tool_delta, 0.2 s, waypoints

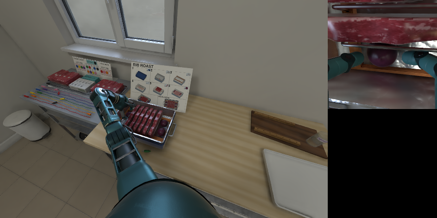R -256 596 524, 2 98 18, -76 13 -64, 113, tips 0 -39 152, 35 20 152, -99 57 134. Base. Head 0 47. Camera 639, 0 73 68, 100 0 0

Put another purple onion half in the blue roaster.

R497497476500500500499t500500501i500499500m500500499 B500500500
